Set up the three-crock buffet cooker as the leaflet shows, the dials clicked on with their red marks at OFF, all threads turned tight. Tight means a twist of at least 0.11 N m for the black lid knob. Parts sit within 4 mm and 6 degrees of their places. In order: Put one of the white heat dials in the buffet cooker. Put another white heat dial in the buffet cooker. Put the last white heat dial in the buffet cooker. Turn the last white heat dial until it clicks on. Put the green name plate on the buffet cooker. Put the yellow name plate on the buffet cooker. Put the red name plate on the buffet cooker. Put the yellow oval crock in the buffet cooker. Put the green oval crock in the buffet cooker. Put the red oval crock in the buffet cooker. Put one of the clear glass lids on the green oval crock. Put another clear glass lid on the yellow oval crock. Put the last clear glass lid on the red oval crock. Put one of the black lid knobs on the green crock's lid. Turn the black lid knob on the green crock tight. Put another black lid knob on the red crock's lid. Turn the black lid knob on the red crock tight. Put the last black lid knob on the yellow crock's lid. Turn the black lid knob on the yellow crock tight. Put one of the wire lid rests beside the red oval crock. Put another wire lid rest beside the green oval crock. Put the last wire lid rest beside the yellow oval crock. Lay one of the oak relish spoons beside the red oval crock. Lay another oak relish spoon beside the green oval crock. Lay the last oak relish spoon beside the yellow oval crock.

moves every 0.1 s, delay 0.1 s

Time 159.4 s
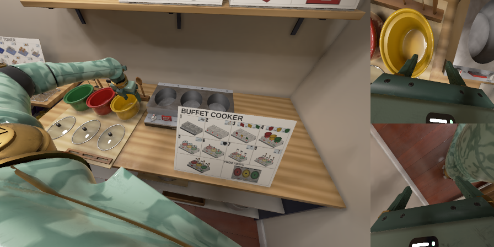C550 R577729200487597478414500551110e596605207 L426620396508595529598499478070e394546317 E530550

L464500515507500499500
L474505510505501500500
L485507505
L493507502501500500500
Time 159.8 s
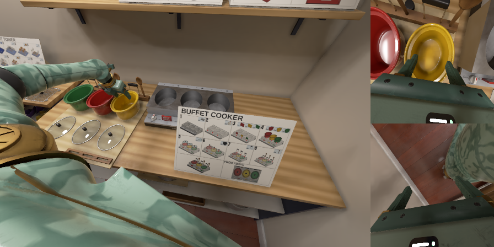C550 R577729199487597478414500551110e596605207 L415621401509593536597500477070e393546315 E530550

hold
hold
hold
hold
hold
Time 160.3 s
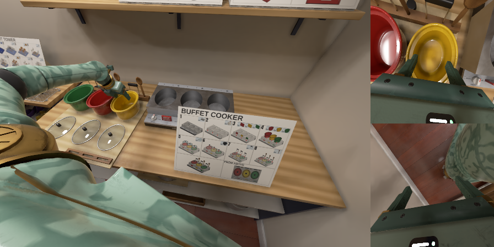C550 R577729199487597478414500551110e596605207 L414622401509593536597500477070e393546316 E530550

hold
hold
L501500500
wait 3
L501509502501500499488
L502520504e508505508
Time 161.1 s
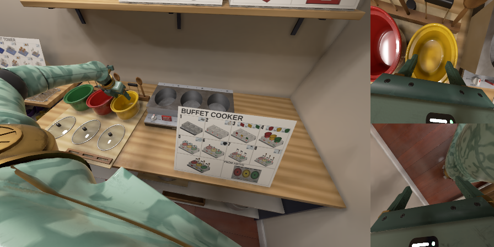C550 R577729200487597478414500551110e596605207 L415623402509593536597500477069e394547316 E530550

L503528505500500499500
L502528506
L501525504
L500516503
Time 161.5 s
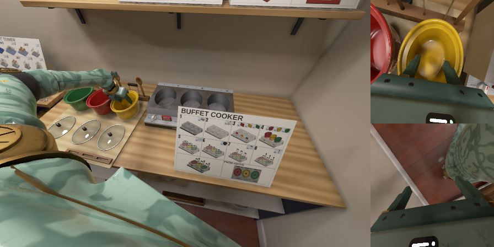C550 R577729199487597478414500551110e596605207 L415635404510593536597498477058e399552320 E530550

L500507501
hold
hold
hold
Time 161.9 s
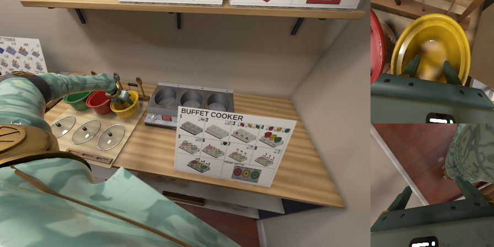C550 R577729199487597478414500551110e596605207 L416638405510593537597498478058e400553321 E530550

L500500500
L500500500500500500523
hold
hold
hold
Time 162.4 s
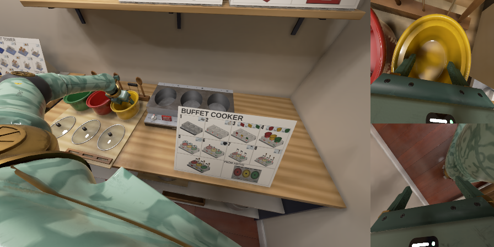C550 R577729199487597478414500551110e596605207 L416638405510593537597498478079e400553321 E530550

hold
hold
L500498500500500500519
hold
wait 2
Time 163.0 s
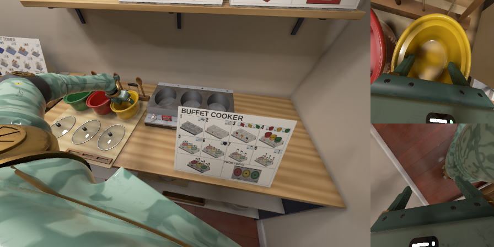C550 R577729199487597478414500551110e596605207 L416638405510593536597498478084e400553321 E530550

hold
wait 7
L501491499
L501483499
L500471500
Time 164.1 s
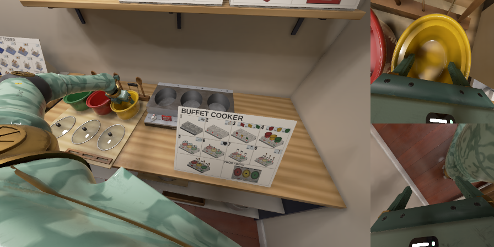C550 R577729199487597478414500551110e596605207 L416636404510593536597498478084e399551320 E530550

L502462499
L511455500
L522453500
L537461501501499500500
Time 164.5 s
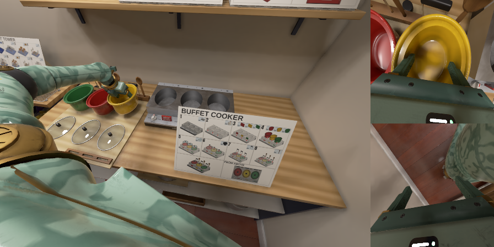C550 R577729199487597478414500551110e596605207 L419620404510593536597498477084e396546318 E530550

L547474501
L555484502
L556491501500500500500e520498517
L557493501
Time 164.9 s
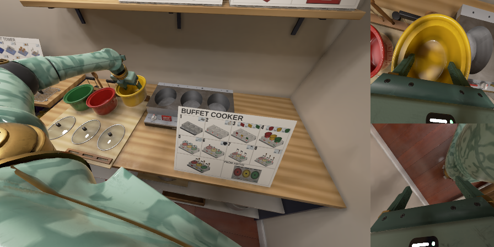C550 R577729199487597478414500551110e596605207 L439611405509593537598499479084e402545323 E530550

L556492501501500500500
L557492500
L556492500500499500500
L556493500
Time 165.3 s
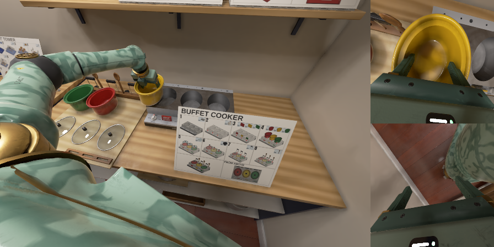C550 R577729199487597478414500551110e596605207 L463609405508593537598500480084e414546332 E530550

L556493500
L555493500
L555492500501500500500e542496513
L555492500501499500500
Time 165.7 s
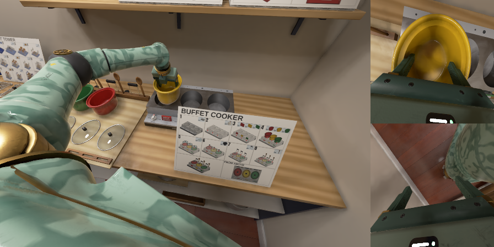C550 R577729199487597478414500551110e596605207 L487608406507593536598500481084e432546338 E530550

L555494500
L547498499
L537502499
L522505499
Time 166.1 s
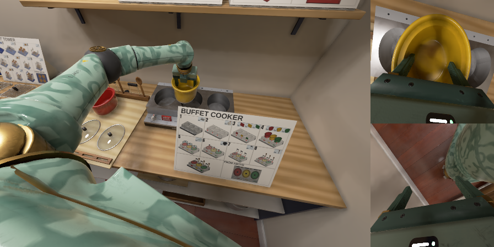C550 R576729199487597478414500551110e596605207 L508607406507593537598500482084e451547340 E530550

L511507499
hold
L500500499
L499497499
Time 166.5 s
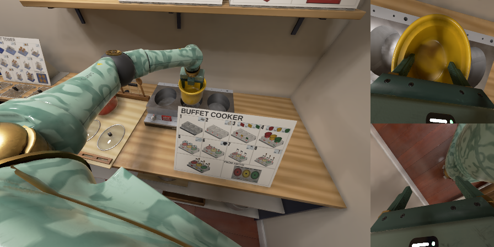C550 R577729199487597478414500551110e596605207 L513610406507593537598500481084e454548340 E530550

hold
hold
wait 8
L500500500503499499500
L500503500506499498500
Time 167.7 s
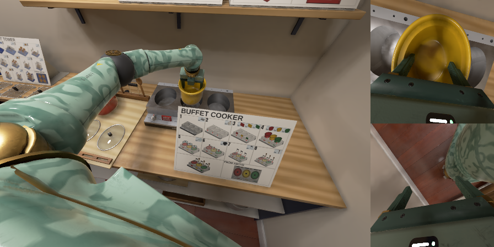C550 R577729199487597478414500551110e596605207 L513610406507592537598500482084e454548340 E530550

L499505498507500498500
L499504496506500498500
L499504495503500499500
L499504495
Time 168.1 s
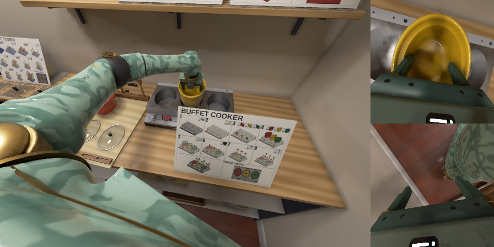C550 R577729199487597478414500551110e596605207 L513613405510588546598498482084e450550340 E530550

L500505497497500501500
L500506500495500501500
L500506502493500501500
L500505501493500501500
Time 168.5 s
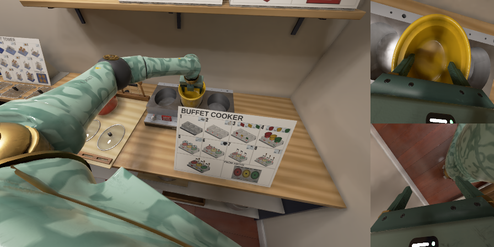C550 R577729199487597478414500551110e596605207 L513617405509591541598499482084e453552339 E530550

L500501500
hold
hold
hold
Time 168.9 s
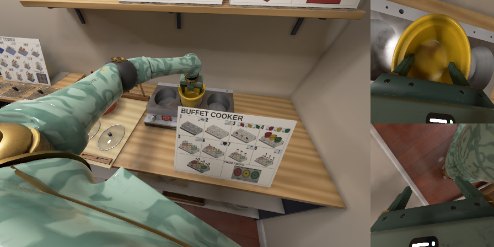C550 R577729199487597478414500551110e596605207 L513618406508593537598498482084e455552339 E530550

hold
L500506499
L500514499
L500520499
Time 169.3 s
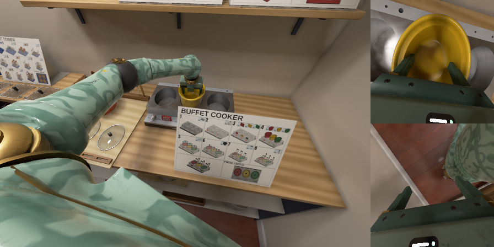C550 R577729199487597478414500551110e596605207 L513622406508593537598498482084e456554339 E530550

L500522499
L500522498
L500521498e509508497
L500515499
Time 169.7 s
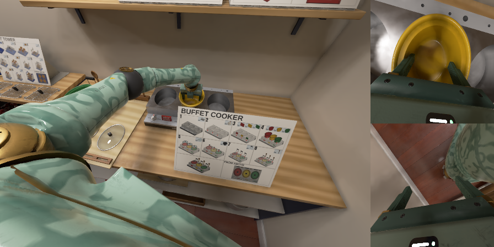C550 R577729199487597478414500551110e596605207 L513632406508593537598498483084e460559337 E530550

L499507499
L499502499
L499500499
hold
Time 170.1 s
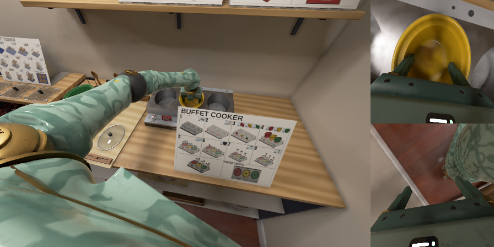C550 R577729199487597478414500551110e596605207 L513635406508593536598498483084e461560337 E530550

hold
hold
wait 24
L500500500500500501490
L500500500501500501490
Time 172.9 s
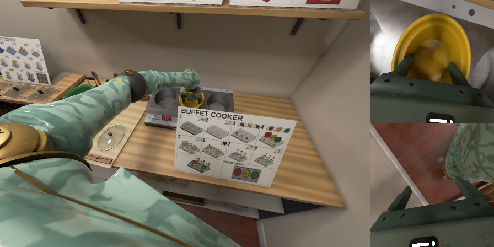C550 R577729200487597478414500551110e596605207 L513635406508593536598498483079e461560337 E530550

L500500500501500500490
L500499500500500500484
hold
hold
